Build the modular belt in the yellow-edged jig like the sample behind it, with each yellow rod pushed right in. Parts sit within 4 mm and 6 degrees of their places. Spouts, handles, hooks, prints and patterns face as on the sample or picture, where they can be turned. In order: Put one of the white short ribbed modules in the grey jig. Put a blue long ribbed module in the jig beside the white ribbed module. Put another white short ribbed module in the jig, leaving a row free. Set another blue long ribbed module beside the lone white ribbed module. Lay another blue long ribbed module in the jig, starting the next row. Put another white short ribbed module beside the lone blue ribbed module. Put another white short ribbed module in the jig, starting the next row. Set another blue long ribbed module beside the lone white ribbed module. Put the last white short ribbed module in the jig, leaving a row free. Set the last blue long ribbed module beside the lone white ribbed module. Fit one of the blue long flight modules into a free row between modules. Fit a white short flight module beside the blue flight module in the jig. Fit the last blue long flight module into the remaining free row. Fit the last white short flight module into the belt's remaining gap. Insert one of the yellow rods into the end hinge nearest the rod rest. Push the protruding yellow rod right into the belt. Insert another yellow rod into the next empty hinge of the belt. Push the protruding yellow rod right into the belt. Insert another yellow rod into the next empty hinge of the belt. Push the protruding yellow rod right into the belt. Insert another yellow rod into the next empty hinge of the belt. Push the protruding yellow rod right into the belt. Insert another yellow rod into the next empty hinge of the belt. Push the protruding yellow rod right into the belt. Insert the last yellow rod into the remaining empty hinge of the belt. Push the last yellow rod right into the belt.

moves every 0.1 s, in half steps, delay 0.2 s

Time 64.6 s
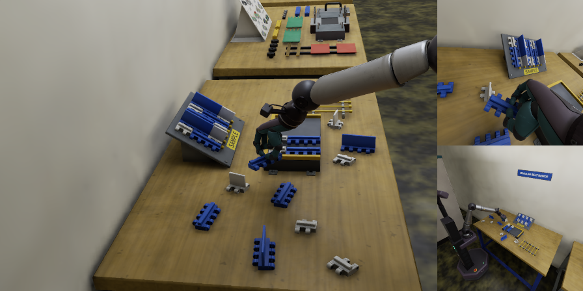C527 R520669561483598487454504589001t518535606i519557608m506545563r490542556l478542551e608583494

R553498624498544500500t500504499
R555500624498544500500
R553500622498544500500
R555502622498544500500
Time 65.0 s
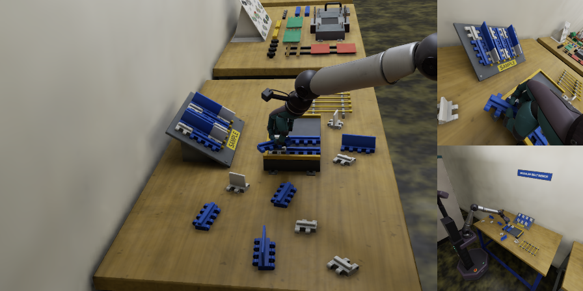C527 R529669583480597490479506598001t518535606i519557608m507545564r490542557l478542552e604587501

R553506620498544500500
R552510616498542500500
R542512598498536500500
R533514573498528500500
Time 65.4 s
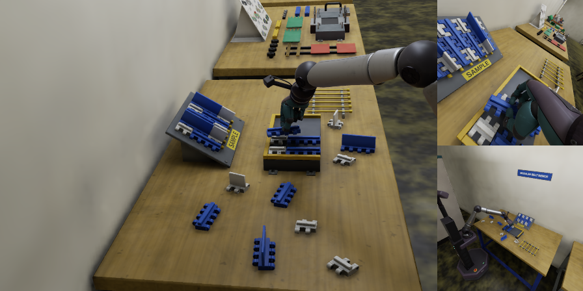C527 R538670605478597494506508600001t518535606i519557608m507545564r490542557l478542552e598594509

R521512543500518500500t500503499m500500501r500500501
R512506520500508500500
hold
Rt501503499
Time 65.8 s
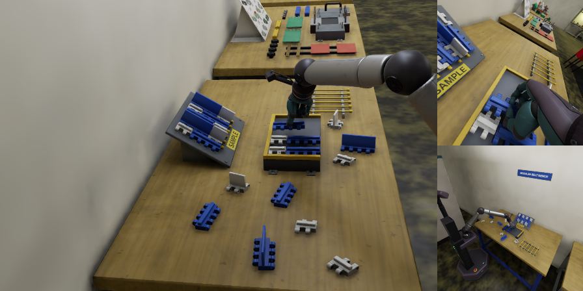C527 R542672615478597496519509598001t517535606i519557608m507545565r490542557l478542552e595599515

hold
hold
hold
hold
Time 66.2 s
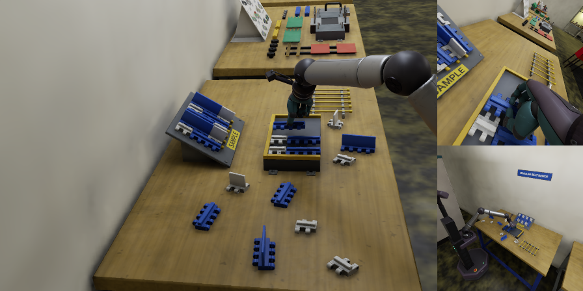C527 R542672615478597495519509598001t518535606i519557608m507545565r490542558l478542552e595599515

R501498496
hold
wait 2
R500506498502500502500
R499516496
